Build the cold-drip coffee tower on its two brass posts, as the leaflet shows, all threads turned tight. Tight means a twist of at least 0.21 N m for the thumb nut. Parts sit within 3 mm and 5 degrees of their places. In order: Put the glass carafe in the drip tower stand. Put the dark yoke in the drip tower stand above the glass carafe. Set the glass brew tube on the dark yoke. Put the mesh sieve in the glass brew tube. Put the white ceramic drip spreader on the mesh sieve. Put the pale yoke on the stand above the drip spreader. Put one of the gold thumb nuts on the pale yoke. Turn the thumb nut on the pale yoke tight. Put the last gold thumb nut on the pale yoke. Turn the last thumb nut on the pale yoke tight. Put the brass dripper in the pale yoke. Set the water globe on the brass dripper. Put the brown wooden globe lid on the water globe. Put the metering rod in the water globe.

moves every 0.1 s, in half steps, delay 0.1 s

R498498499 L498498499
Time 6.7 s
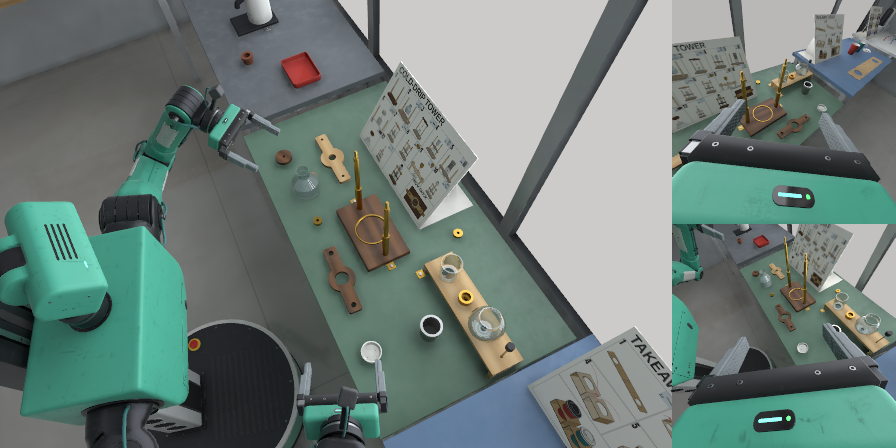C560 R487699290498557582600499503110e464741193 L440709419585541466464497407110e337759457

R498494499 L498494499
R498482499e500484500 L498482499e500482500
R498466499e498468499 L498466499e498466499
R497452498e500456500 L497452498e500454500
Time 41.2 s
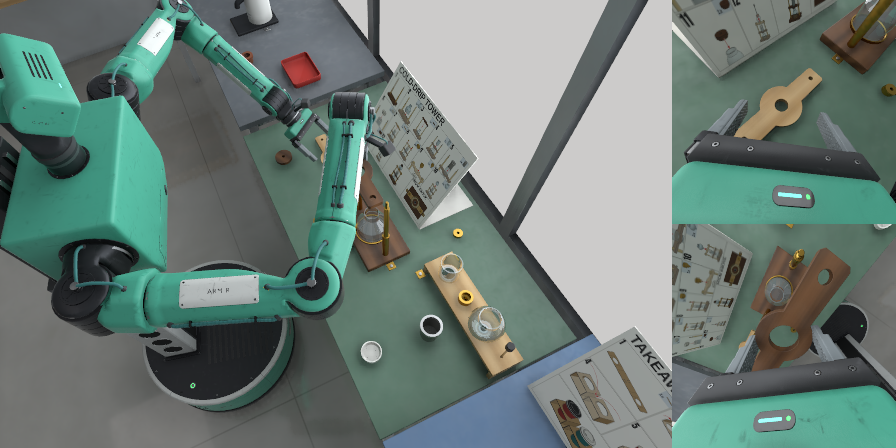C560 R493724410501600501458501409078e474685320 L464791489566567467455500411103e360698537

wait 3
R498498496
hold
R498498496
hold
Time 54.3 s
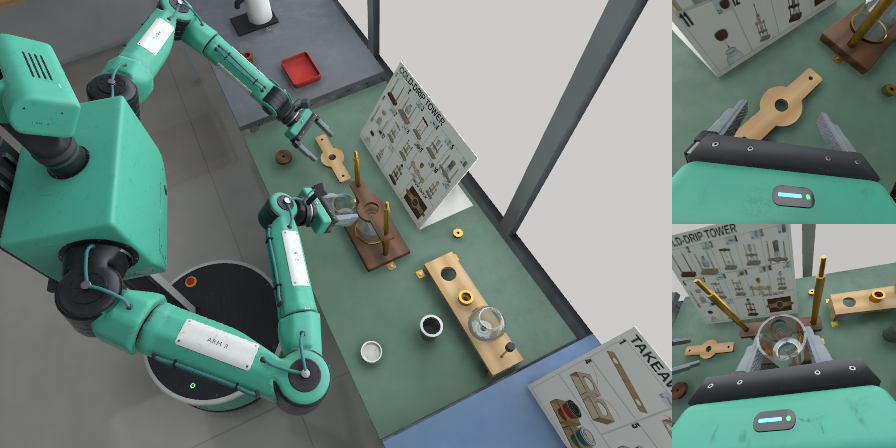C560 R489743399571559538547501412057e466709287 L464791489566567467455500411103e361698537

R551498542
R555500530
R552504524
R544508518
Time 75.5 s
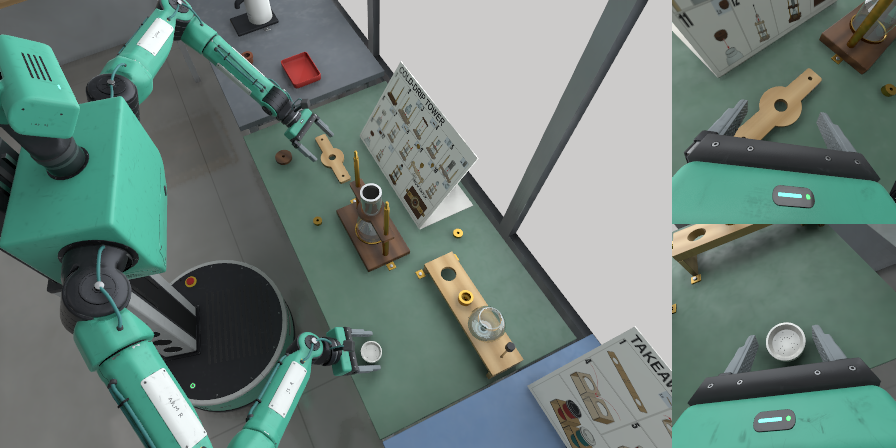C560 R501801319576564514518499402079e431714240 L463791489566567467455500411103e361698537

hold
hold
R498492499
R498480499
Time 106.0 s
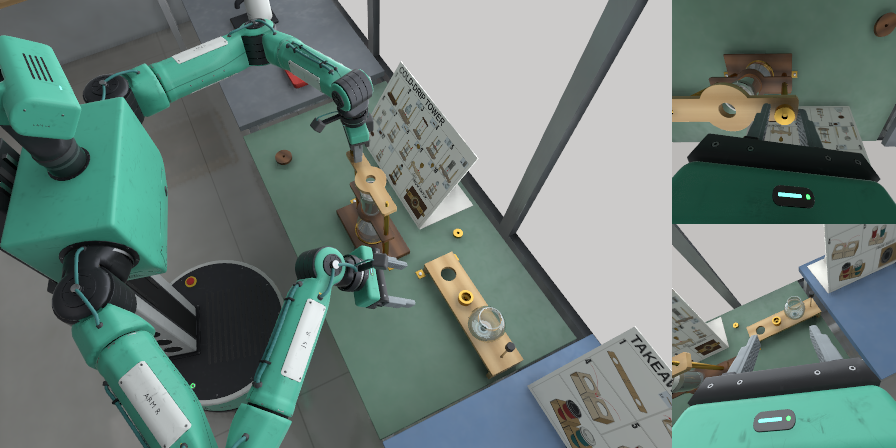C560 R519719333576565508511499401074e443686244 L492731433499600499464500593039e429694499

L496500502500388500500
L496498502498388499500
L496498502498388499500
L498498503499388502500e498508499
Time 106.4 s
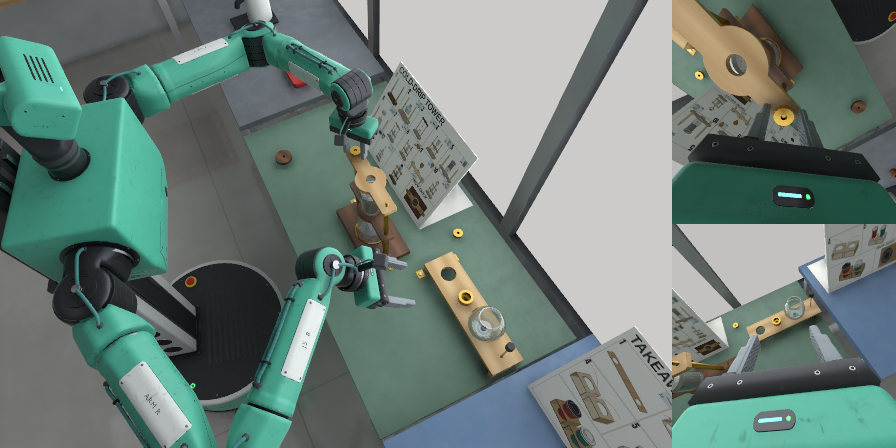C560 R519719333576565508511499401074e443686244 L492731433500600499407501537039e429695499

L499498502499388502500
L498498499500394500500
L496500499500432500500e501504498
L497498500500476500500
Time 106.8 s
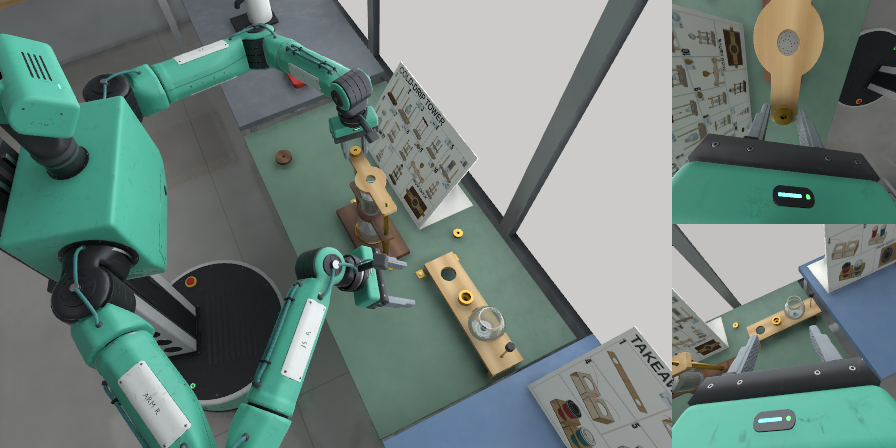C560 R519720333576565508511499401074e443685244 L492731433500600498408499461039e429697499

hold
hold
L497498500498500499478
hold
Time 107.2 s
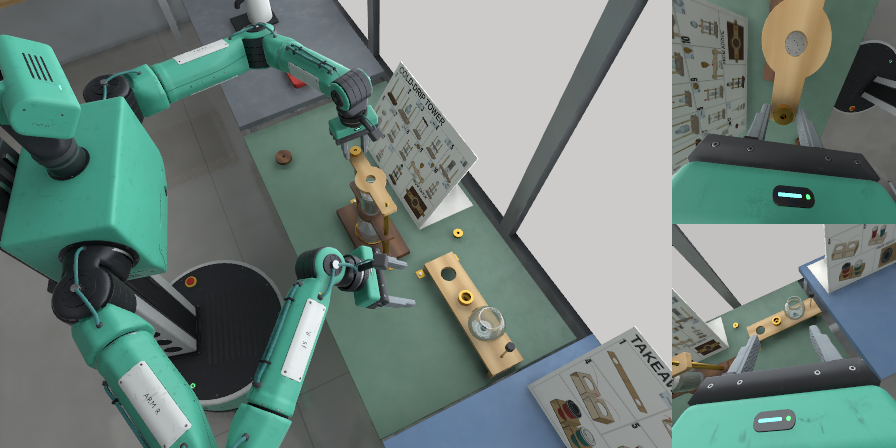C560 R519719333576565508511499401074e443686244 L492731433500600498409499458039e429696499

hold
hold
L496498502500508500500
L496500502500546500500
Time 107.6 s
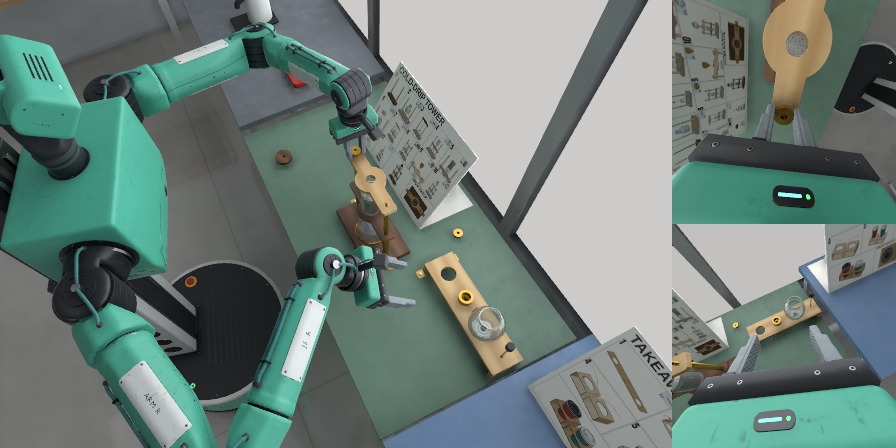C560 R519720333576565508511499401074e443686244 L492731433501600498409500458026e429697499

L497500500501588498500
L497500500501610498500
L497500500501614498500e506488495
L497500500501614498500
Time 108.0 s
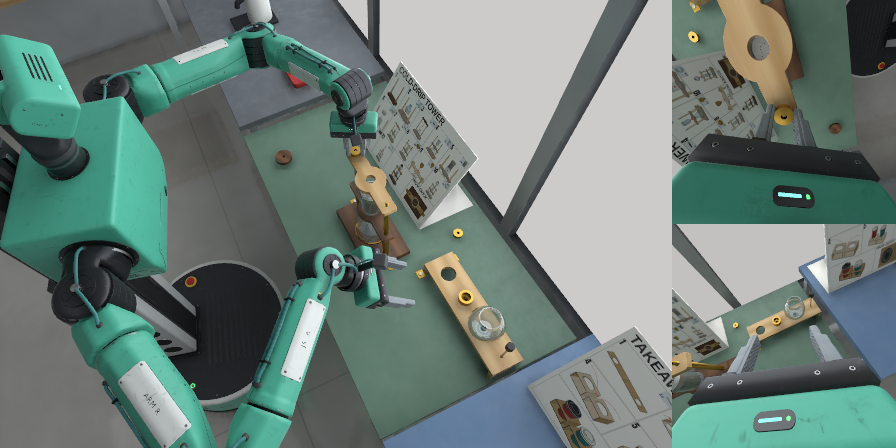C560 R519720333576565508511499401074e443686244 L492731433500600498402500519026e429696499

L497500500501612498500
L497500500501612498500
L497500500501614498500
L498500499500614500500e501494498
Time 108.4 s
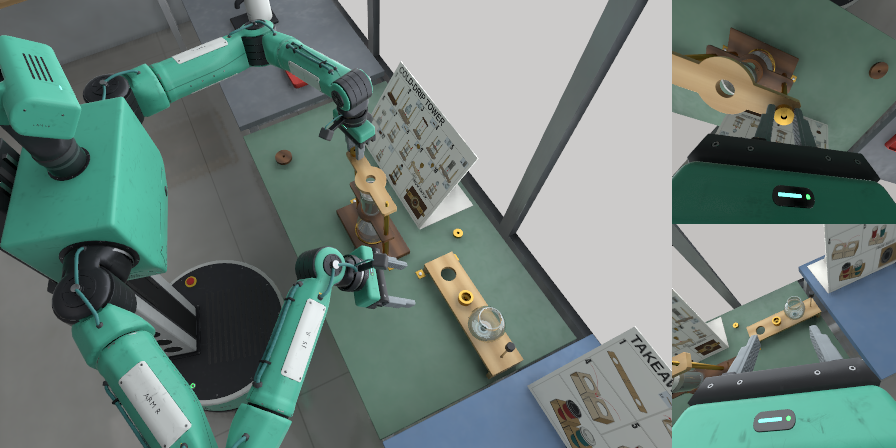C560 R519720333576565508511499401074e443686244 L492731433500600499448501585026e429694499

L498500499500614500500
L498500499500612500500
L498500499501612498500
L497500498501612498500e499494502
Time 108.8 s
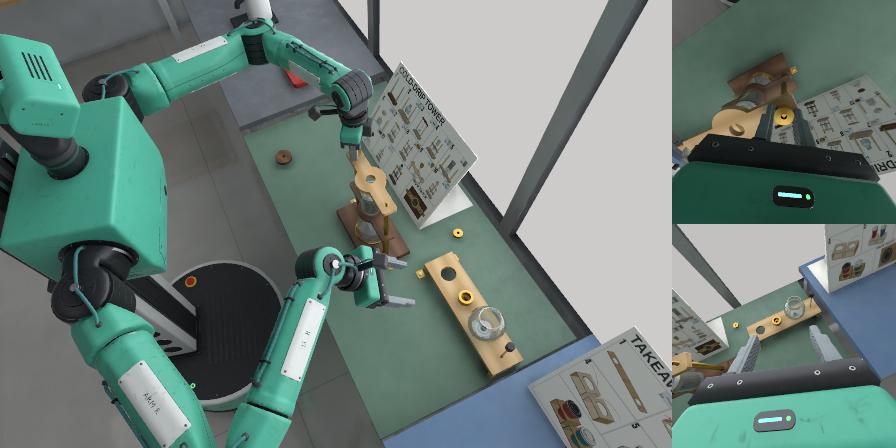C560 R519720333576565508511498401074e443686244 L492731433499600500527500596026e429693499

L497500498501614498500
L497500498501612498500
L497500498501614498500
L497500498501614498500e499494502
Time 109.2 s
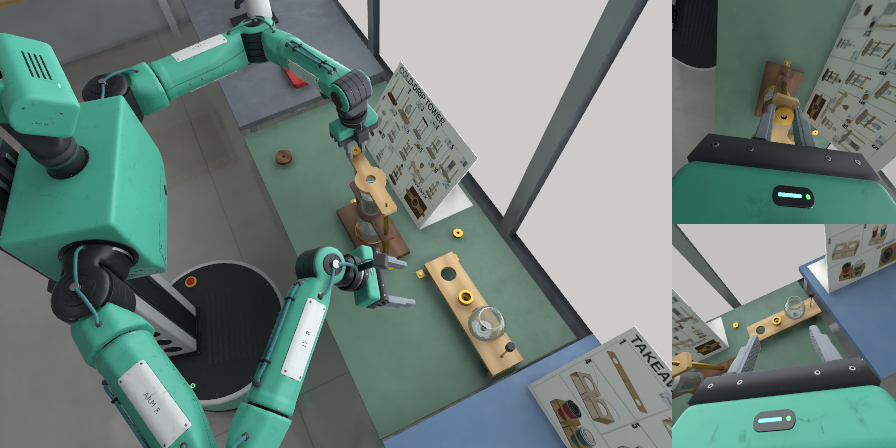C560 R519720333576565508511498401074e443685244 L492731433501600500589500545026e429692499

L497500498501614498500
L497500498501614498500
L497500498501614498500
L494500498500612500500
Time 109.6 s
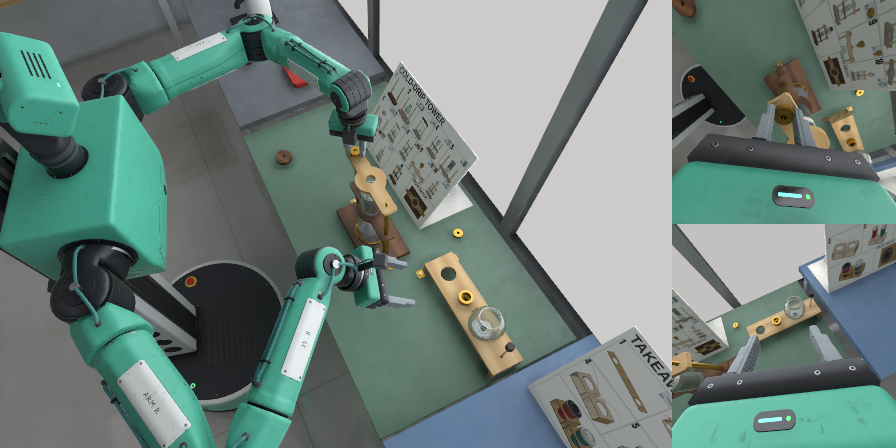C560 R519720333576565508511498401074e443685244 L492731433501600500593499464026e429691500

L494500498498612499500e500494503
Re503502502 L494500498498614499500
L496500499500614500500
L496500499500614500500
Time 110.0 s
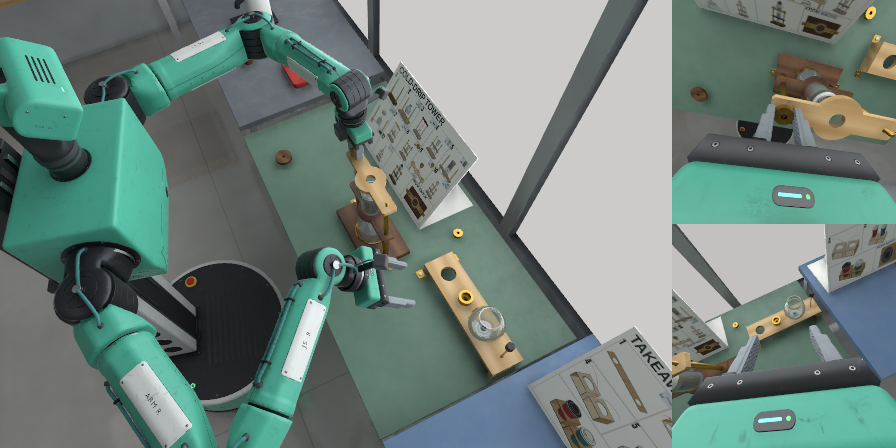C560 R519719333576565508511499401074e443686244 L492731433501600499537499407026e429689500

L496500499500614500500
L496500499500612500500
L496500499500604500500
L496500499500566500500
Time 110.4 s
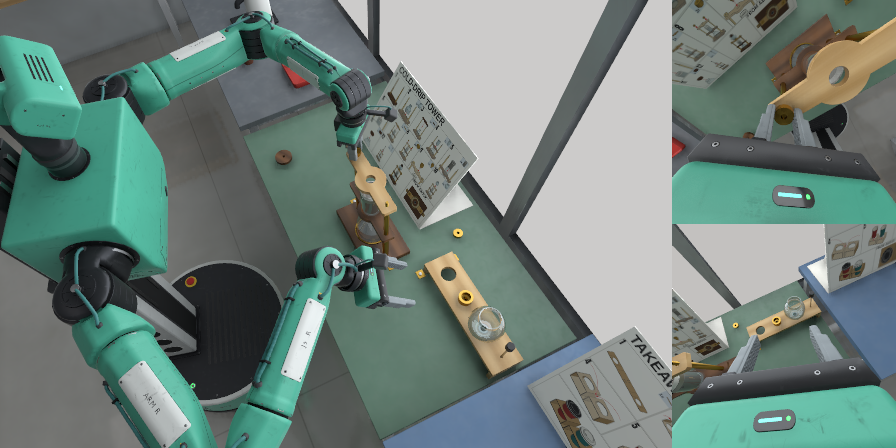C560 R519720333576565508511499401074e443685244 L492731433501600499457499410026e429689500

L496500499500526500500
hold
hold
L494500501500500500513
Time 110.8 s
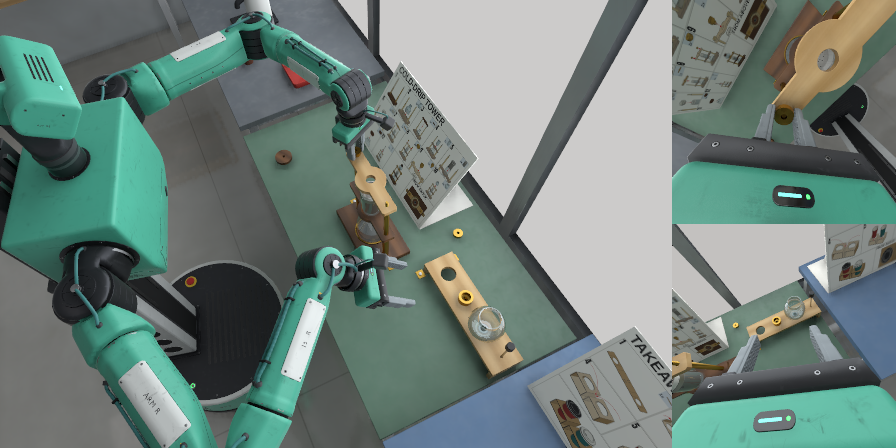C560 R519720333576565508511499401074e443685244 L492731433501600498440499420026e429690500

L494498501
hold
hold
L499498502498492499500
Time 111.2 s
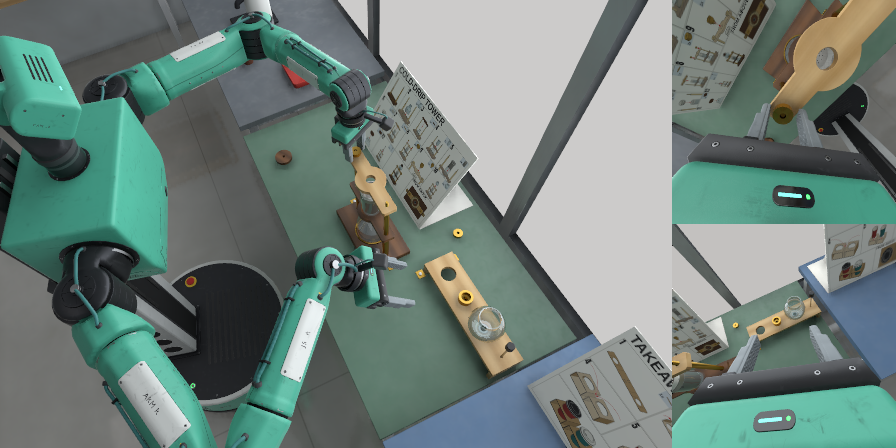C560 R519719333576565508511499401074e443685244 L492731433501600498439499420039e428690500

L499498502498452499500e500498500
L497498500500412500500
L497498500500392500500
L497500500500388500500e502502497
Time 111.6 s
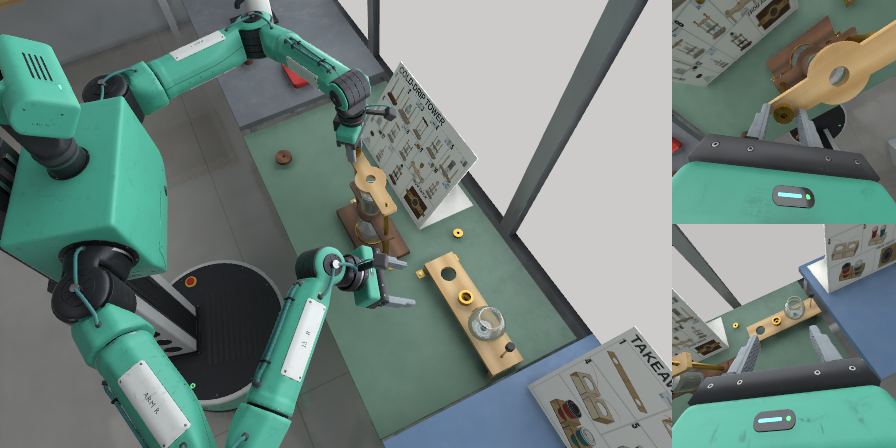C560 R519719333576565508511499401074e443685244 L492731433501600499478499402039e428689501

L499498502499386502500
L497498500499388502500
L497498500500388500500
L497498500500388500500e502500497
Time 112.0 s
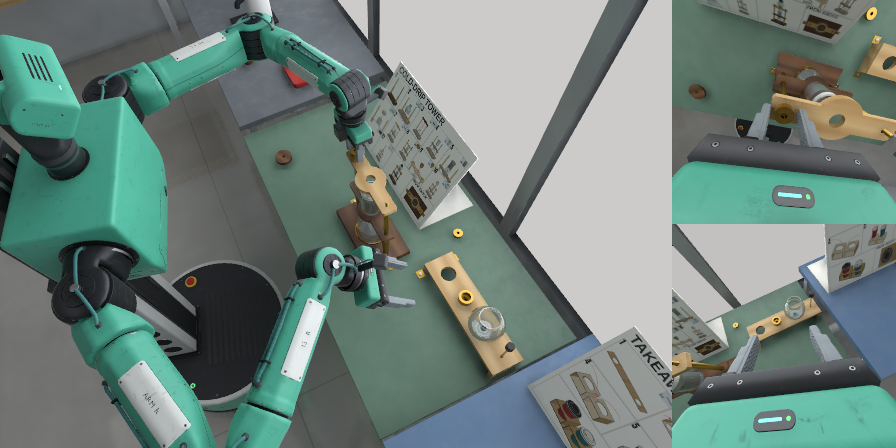C560 R519720333576565508511499401074e443685244 L492731433501600499557499418039e428690500

L498498499500388500500
L497498500500388500500
L497498500500386500500
L499498502499386502500e504502495
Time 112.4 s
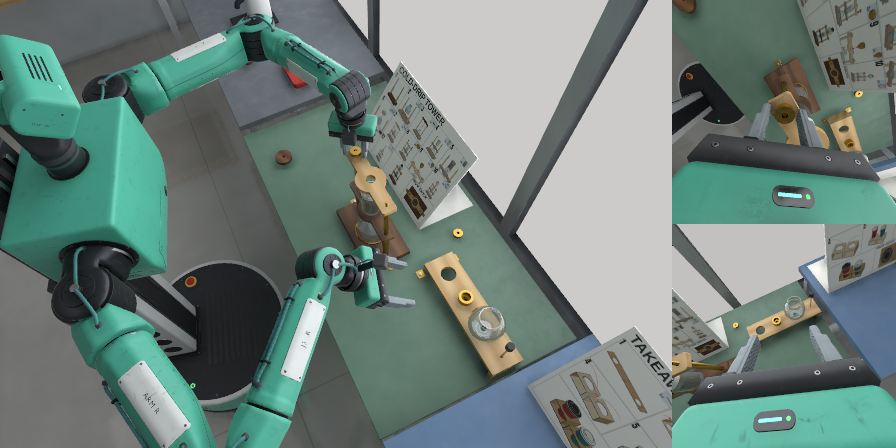C560 R519720333576565508511499401074e443685244 L492731433501600500599499487039e429691500

L499500502499388502500
L497498500500388500500
L497498500500386500500
L497498500498386499500e504502495
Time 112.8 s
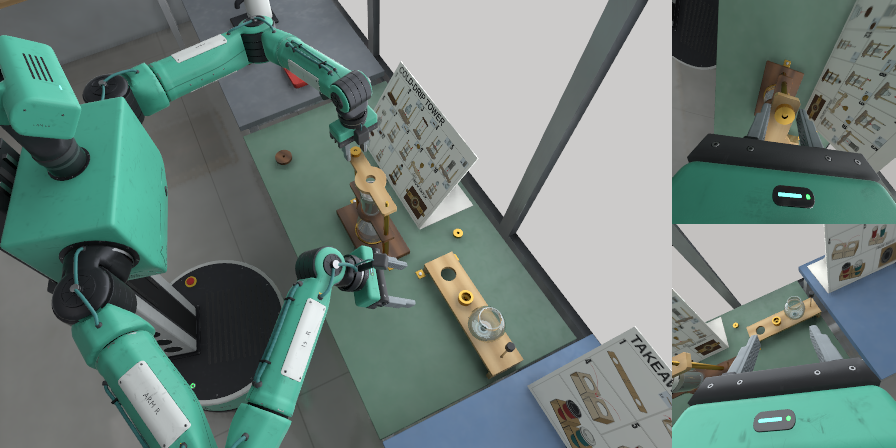C560 R519720333576565508511499401074e443685244 L492731433500600500577499564039e429692499

L499500502497388500500
L499498502499388502500
L497498500499388502500
L497498500500386500500e502502497
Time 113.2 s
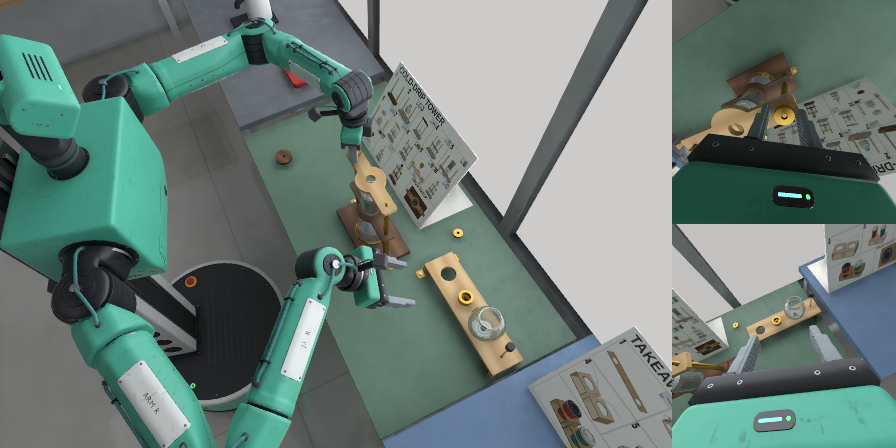C560 R519720333576565508511499401074e443685244 L492731433499600500505500600039e429693499

L496500502500388500500
L498498503500386500500
L499498502498388499500
L497498500498388499500e502504497
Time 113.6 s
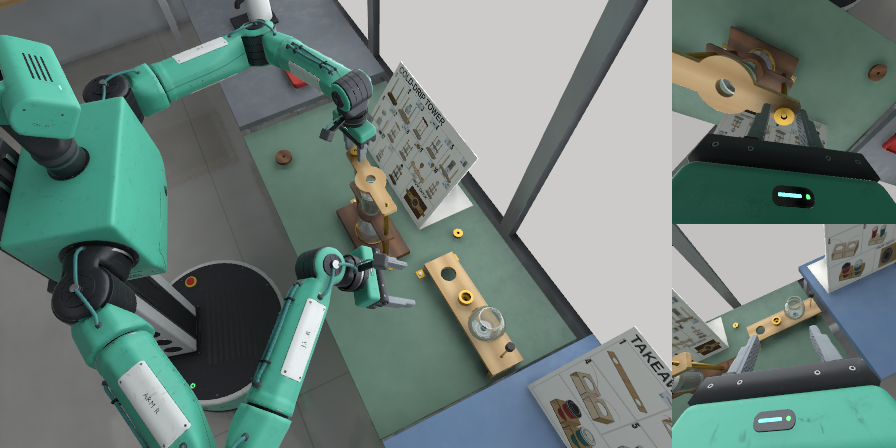C560 R519720333576565508511499401074e443685244 L492731433500600499430500571039e429694499

L497498500499386502500
L496498502499388502500
L497498500500388500500
L497498500500394500500e502504497
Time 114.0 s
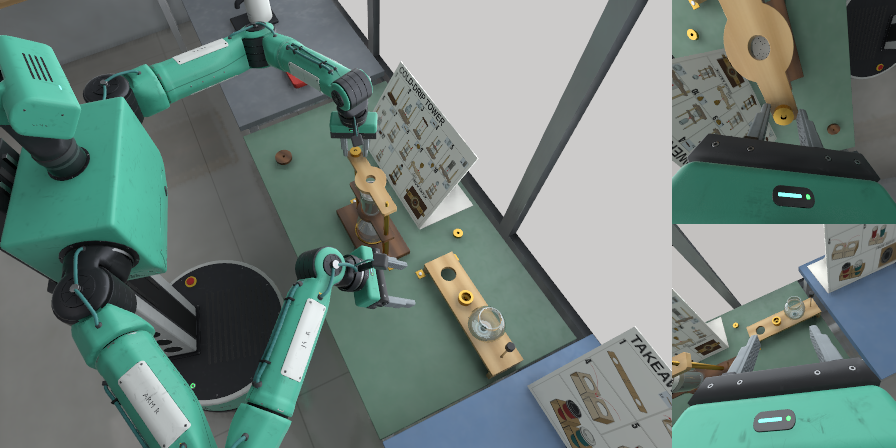C560 R519720333576565508511499401074e443685244 L492731433500600498400500497039e429696499

L497498500498434499500
L498498503498476499500
L496498502500496500500
hold
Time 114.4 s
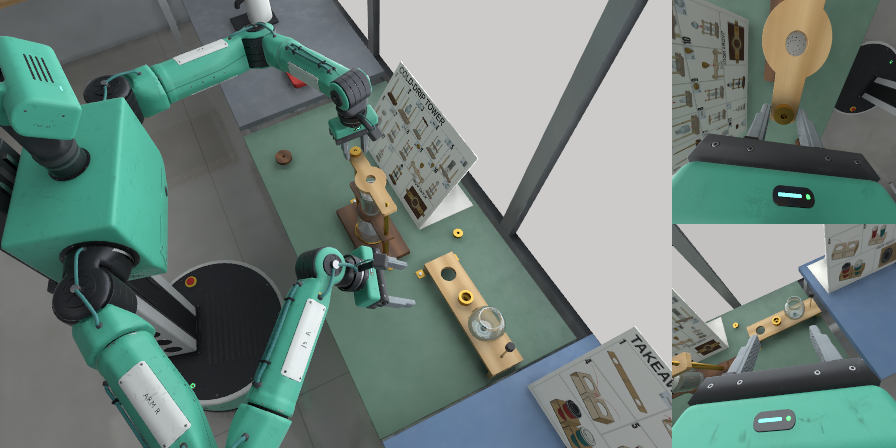C560 R519719333576565508511499401074e443685244 L492731433501600498409500457039e429696499

hold
L498498499500500500478
hold
hold
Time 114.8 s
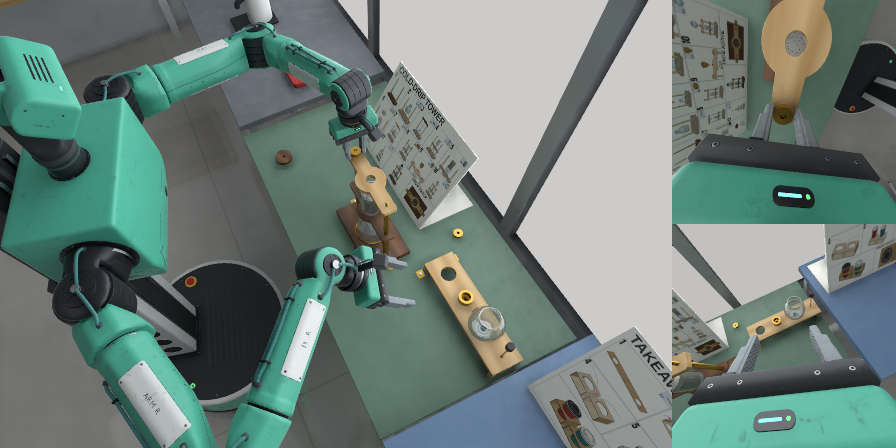C560 R519720333576565508511499401074e443685244 L492731433500600498410500457026e429696499

hold
L497498500500508500500
L497500500500546500500
L497500500500588500500
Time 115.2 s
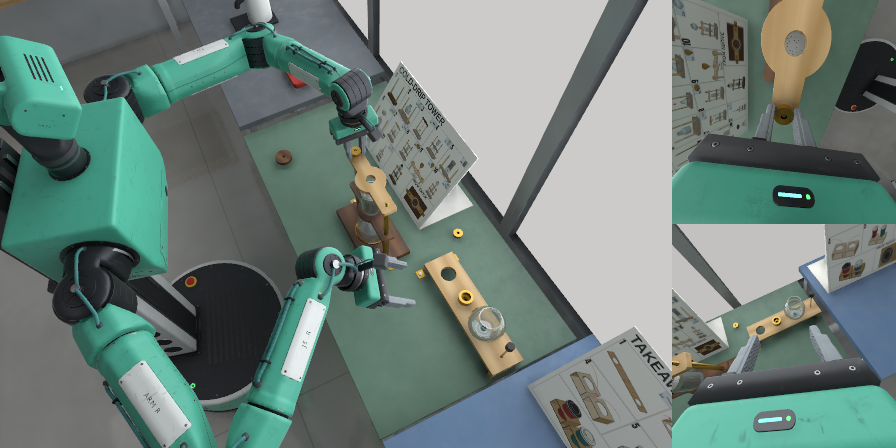C560 R519720333576565508511499401074e443685244 L492731433500600498407500463026e429696499

L497500500500608500500
L497500500501612498500e500494500
L497500500501614498500
L497500500500614500500
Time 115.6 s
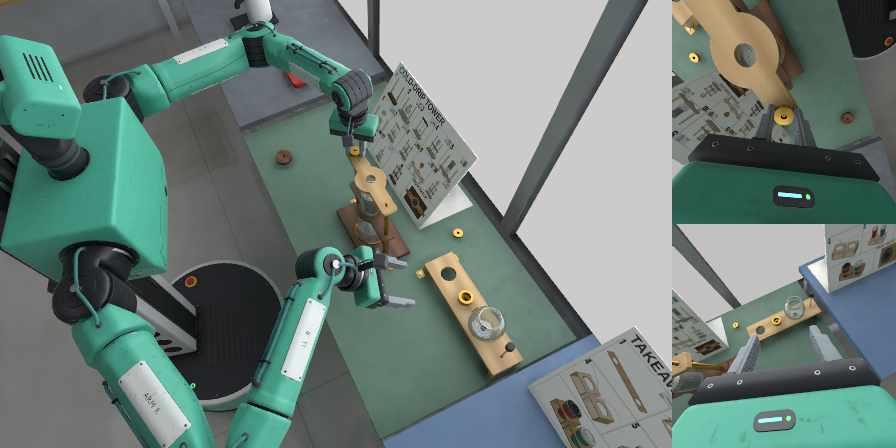C560 R519719333576565508511499401074e443685244 L492731433500600499408500539026e429696499

L497500500500614500500e500494500
L497500500500614500500
L498500499500614500500
L498500499501612498500
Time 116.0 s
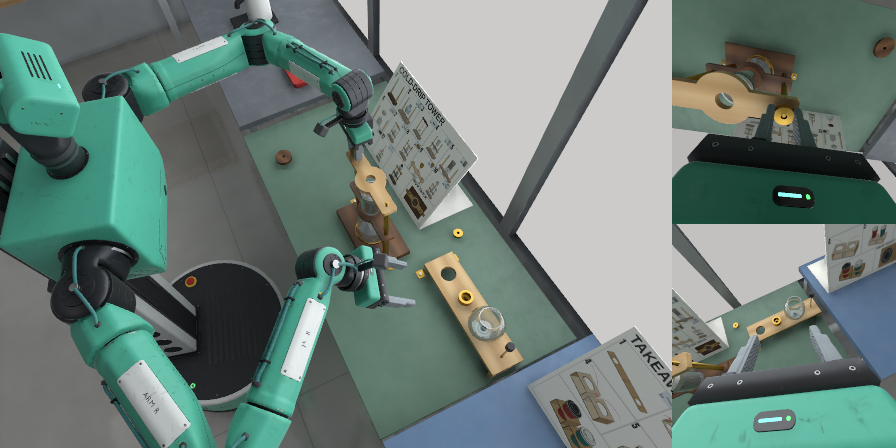C560 R519720333576565508511499401074e443684244 L492731433499600499466500594026e429694499

L498500499501614498500e504490498
L497500498500612500500
L497500498500614500500
L497500498500614500500
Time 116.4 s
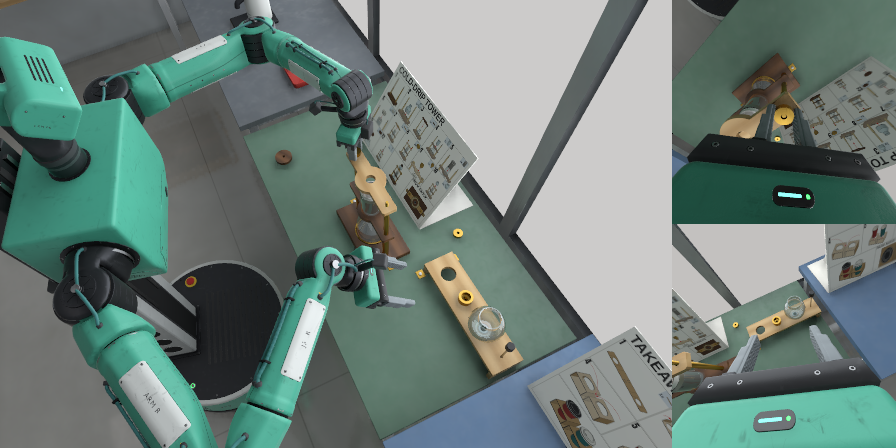C560 R519720333576565508511499401074e443686244 L492731433500600500546500589026e429692499

L497500498501614498500e501492498
L497500498501612498500
L497500498501612498500
L497500498501612498500
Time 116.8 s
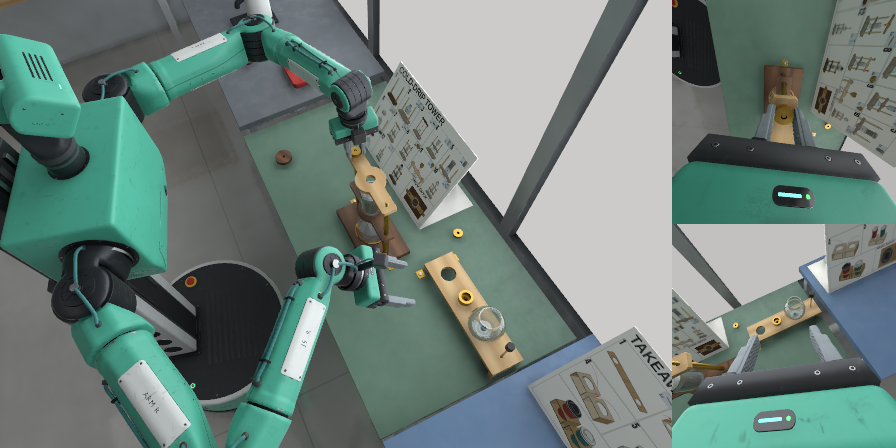C560 R519719333576565508511498401074e443685244 L492731433500600500597500525026e429691499

L497500498498612499500
L497500498498614499500e498498503
L496500499500614497500
L496500499501614498500
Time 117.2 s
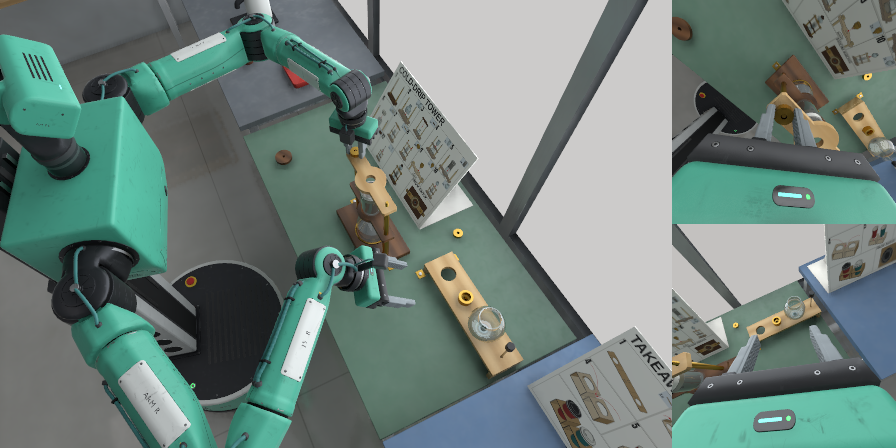C560 R519720333576565508511499401074e443685244 L492731433501600500584499446026e429691500

L496500499501614498500
L496500499500614500500e500498500
L496500499500614500500
L496500499500612500500
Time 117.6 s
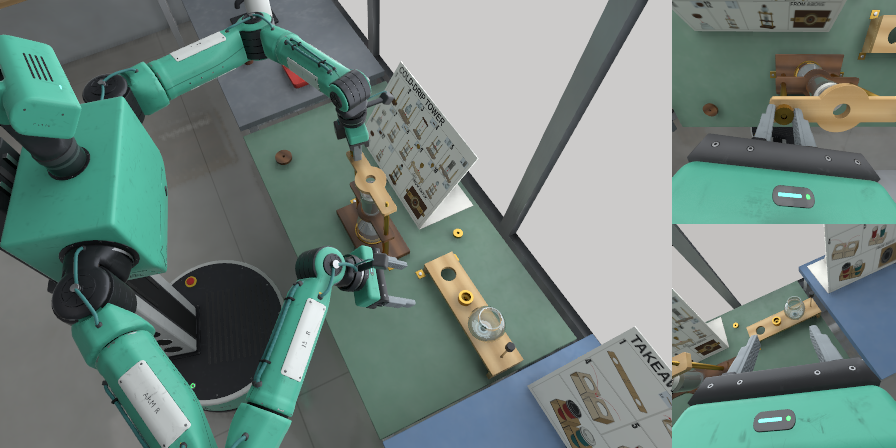C560 R519719333576565508511499401074e443685244 L492731433502600499517499401026e429690500

L496500499500612500500e500498500
L496500499500604500500
L496500499500568500500
L496500499500526500500
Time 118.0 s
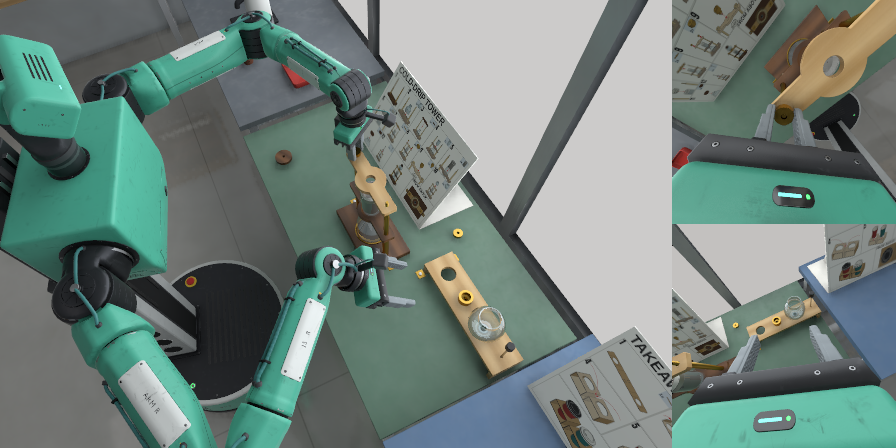C560 R519720333576565508511499401074e443685244 L492731433501600498444499417026e428689501

hold
L496500499500500500500
L496500499500500500513
hold
L497498500
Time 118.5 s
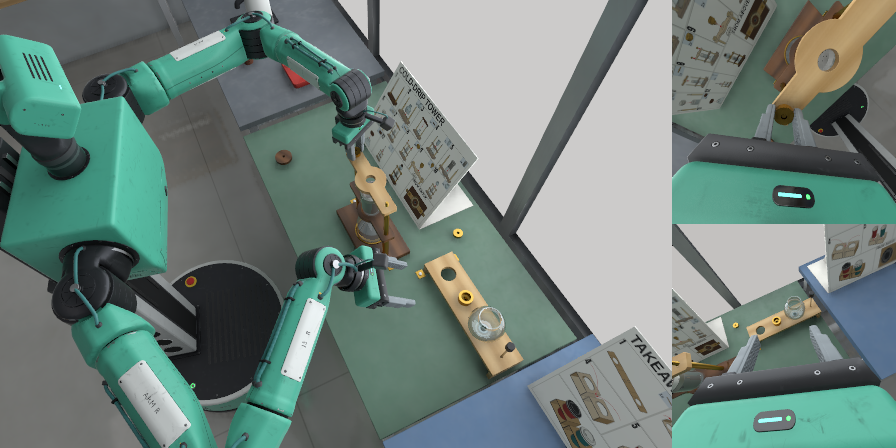C560 R519720333576565508511499401074e443685244 L492732433501600498440499420034e428689501

hold
L498496503500492500500
L496498502500454500500
L497498500498412499500e501502498
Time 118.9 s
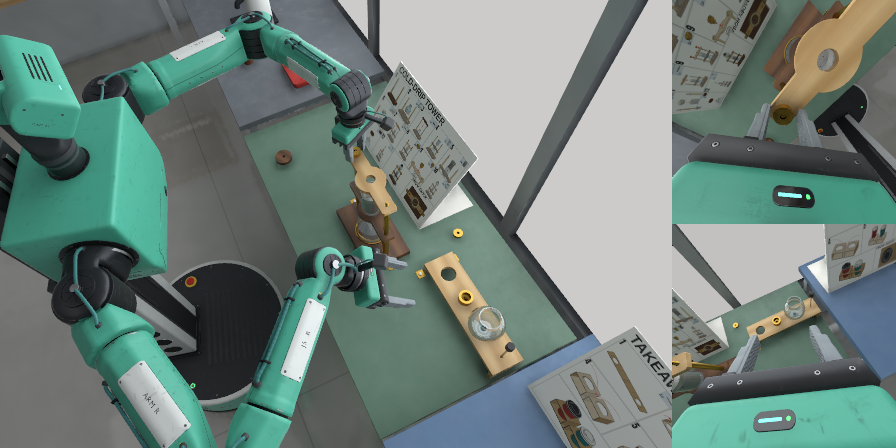C560 R519720333576565508511499401074e443685244 L492732433501600499441499419039e428689500

L497498500498392499500
L497498500500386500500
L497500500499386502500e504502495
L499500502499386502500
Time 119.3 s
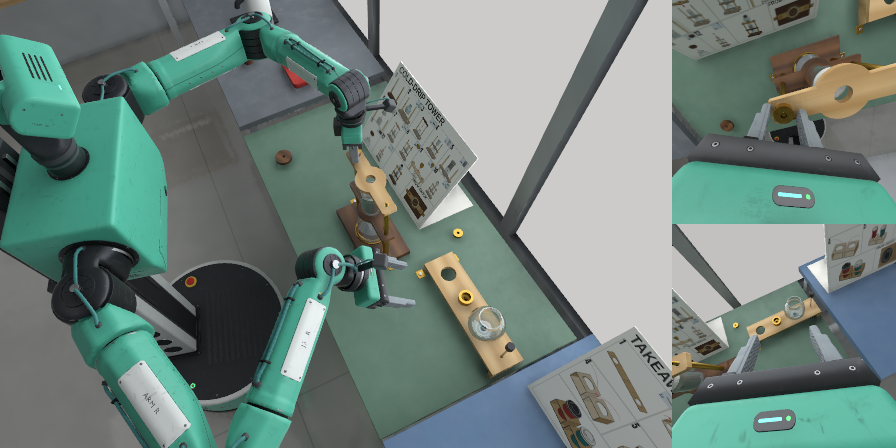C560 R519719333576565508511499401074e443685244 L492731433502600499509499400039e428690501

L499498502500388500500
L497498500500388500500e504502495
L497498500500388500500
L497498500499386502500
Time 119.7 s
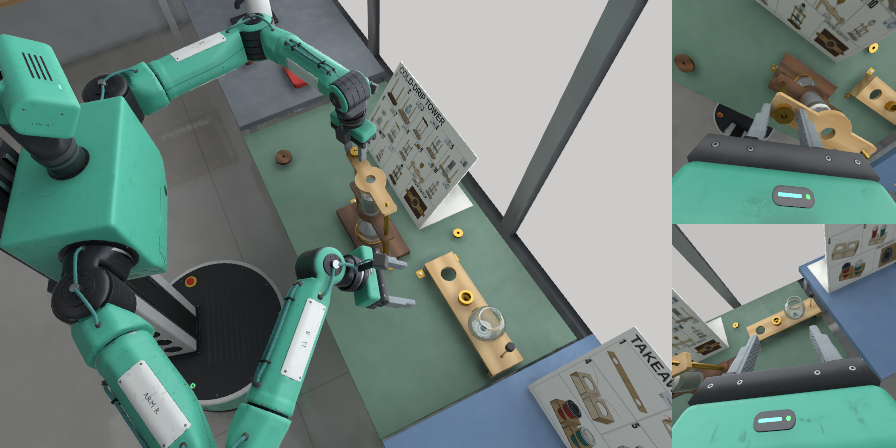C560 R519720333576565508511499401074e443685244 L492732433502600500579498439039e429690500

L497498500499386502500
L497498500500388500500e504502495
L497498500500386500500
L497498500500388500500
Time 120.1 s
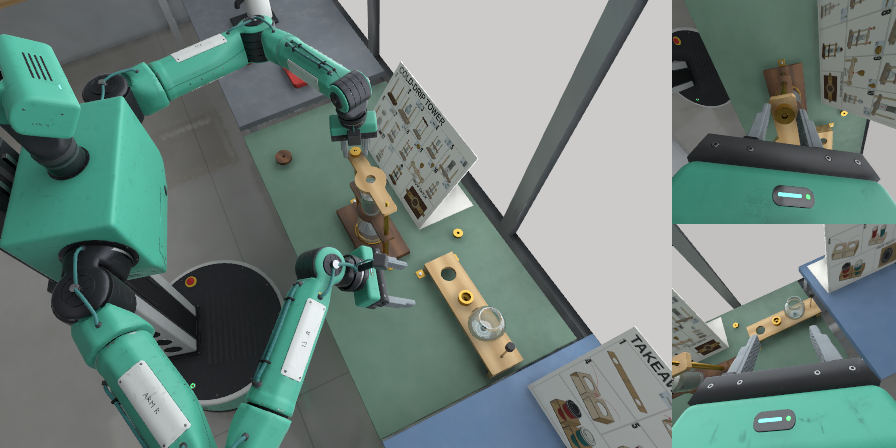C560 R519720333576565508511499401074e443685244 L492732433501600500598499518039e429691500

L499500502499386502500e504504495
L499500502499386502500
L499498502500388500500
L497498500500388500500
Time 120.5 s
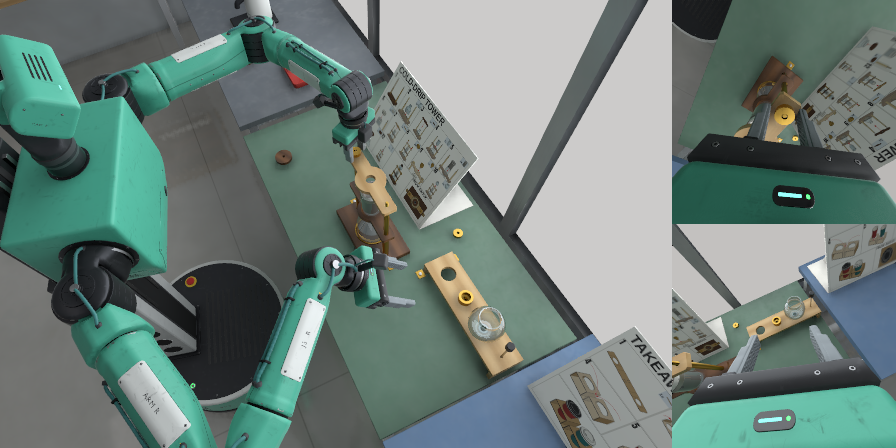C560 R519720333576565508511499401074e443685244 L492732433500600500553500585039e429692499

L497498500498388499500e501502498
L497498500498386499500
L498498503499388502500
L497498500499388502500
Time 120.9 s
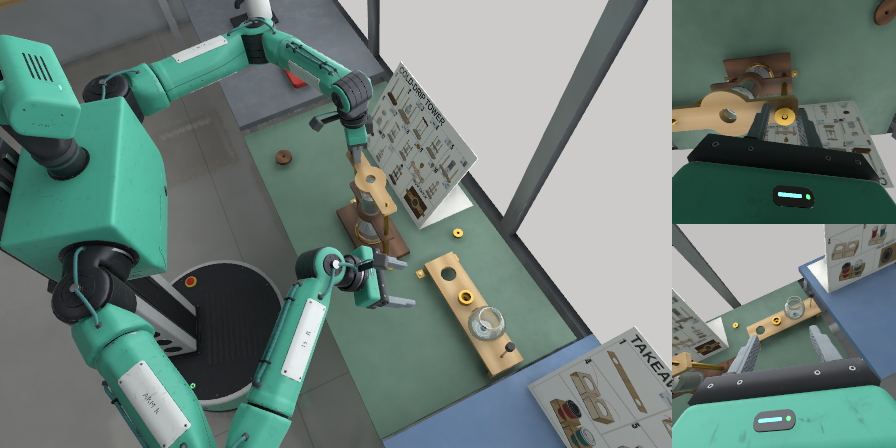C560 R519720333576565508511499401074e443685244 L492732433500600500473500596039e429693499

L497498500500388500500
L497498500500388500500e501502498
L498498503498388499500
L498498503498388499500
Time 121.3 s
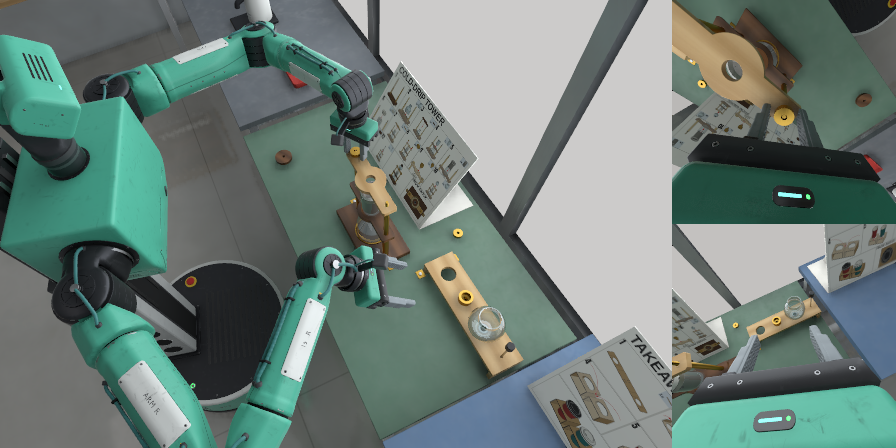C560 R519720333576565508511499401074e443685244 L492732433499600499411500546039e429695499

L497498500499386502500
L497498500499396502500e504504495
L497500500500434500500
L497498500500474500500
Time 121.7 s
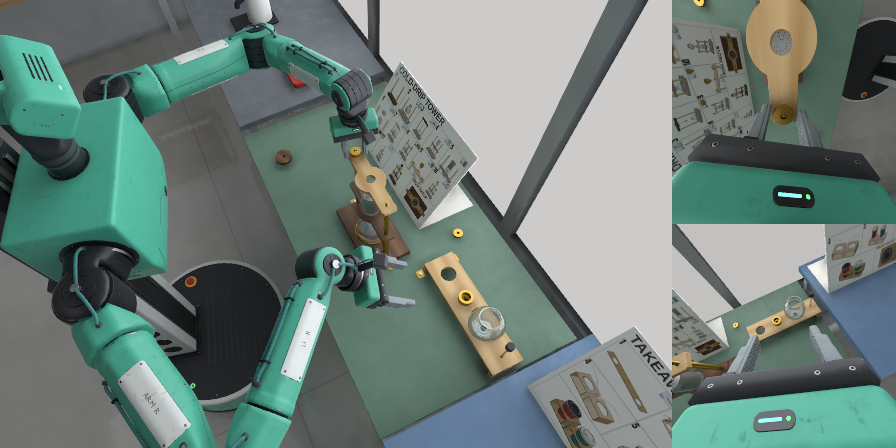C560 R519720333576565508511499401074e443685244 L492731433500600498405499468039e429696499

L497498500500496500500
hold
hold
L497498500500500500478
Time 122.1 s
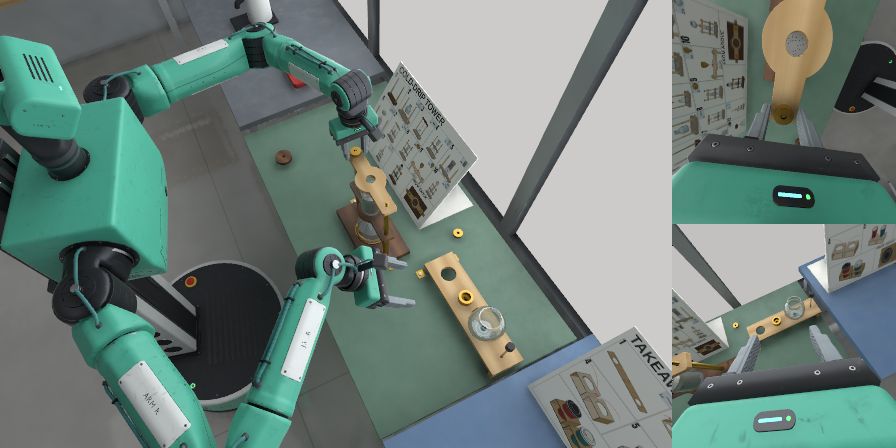C560 R519719333576565508511499401074e443685244 L492731433500600498410499457039e429696499

hold
hold
hold
L497498500500508500500
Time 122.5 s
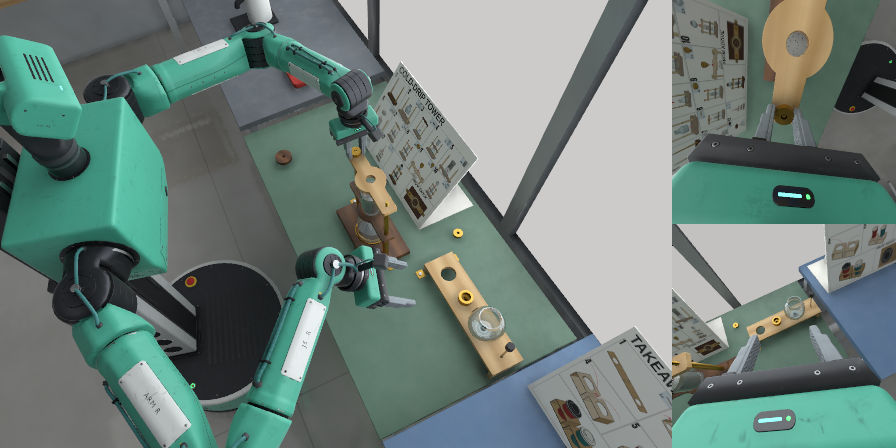C560 R519720333576565508511499401074e443685244 L492732433500600498410499457026e429696499

L497498500500544500500
L497500500501584498500
L497500500501602498500
L497500500500606500500
